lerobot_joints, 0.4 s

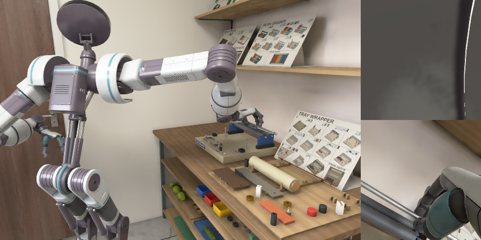R joints 72 107 -90 115 -12 -62 126, 473 -824 999, 38 -52 -76, 45 -62 64, 4, tips 22 47 152, 29 71 154, 6 71 154. L joints -25 31 34 130 98 -102 -63, 154 340 845, -37 -28 -89, -25 95 -19, 93, tips 21 -1 153, 30 -115 154, 6 -115 154. Torso joints 496. Base. Camera -1045 -809 1397, 93 27 -24, 28 -96 -2
{"right_j1.pos": 72.3, "right_j2.pos": 106.7, "right_j3.pos": -89.7, "right_j4.pos": 115.3, "right_j5.pos": -11.6, "right_j6.pos": -62.4, "right_j7.pos": 126.1, "right_grip.pos": 3, "right_thumb_x.pos": 21.9, "right_thumb_y.pos": 46.6, "right_thumb_z.pos": 152.4, "right_index_x.pos": 29.4, "right_index_y.pos": 71.1, "right_index_z.pos": 154.1, "right_middle_x.pos": 6.4, "right_middle_y.pos": 71.1, "right_middle_z.pos": 154.3, "left_j1.pos": -25.3, "left_j2.pos": 30.6, "left_j3.pos": 33.8, "left_j4.pos": 130.0, "left_j5.pos": 97.7, "left_j6.pos": -102.4, "left_j7.pos": -62.8, "left_grip.pos": 78, "left_thumb_x.pos": 21.5, "left_thumb_y.pos": -1.3, "left_thumb_z.pos": 153.1, "left_index_x.pos": 29.8, "left_index_y.pos": -114.8, "left_index_z.pos": 154.5, "left_middle_x.pos": 6.0, "left_middle_y.pos": -114.5, "left_middle_z.pos": 154.4, "t1.pos": 495.8, "forward.pos": 0.0, "left.pos": 0.0, "turn_left.pos": 0.0}

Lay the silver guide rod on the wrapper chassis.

{"right_j1.pos": 72.1, "right_j2.pos": 95.3, "right_j3.pos": -87.9, "right_j4.pos": 114.3, "right_j5.pos": -15.5, "right_j6.pos": -75.6, "right_j7.pos": 124.1, "right_grip.pos": 0, "right_thumb_x.pos": 23.8, "right_thumb_y.pos": 66.6, "right_thumb_z.pos": 145.0, "right_index_x.pos": 29.1, "right_index_y.pos": 58.3, "right_index_z.pos": 149.3, "right_middle_x.pos": 6.7, "right_middle_y.pos": 63.2, "right_middle_z.pos": 150.8, "left_j1.pos": -25.4, "left_j2.pos": 30.5, "left_j3.pos": 33.9, "left_j4.pos": 130.0, "left_j5.pos": 97.8, "left_j6.pos": -102.4, "left_j7.pos": -62.9, "left_grip.pos": 78, "left_thumb_x.pos": 21.7, "left_thumb_y.pos": -1.6, "left_thumb_z.pos": 152.7, "left_index_x.pos": 29.8, "left_index_y.pos": -114.6, "left_index_z.pos": 154.1, "left_middle_x.pos": 5.9, "left_middle_y.pos": -114.8, "left_middle_z.pos": 154.4, "t1.pos": 495.8, "forward.pos": 0.1, "left.pos": 0.1, "turn_left.pos": 0.0}
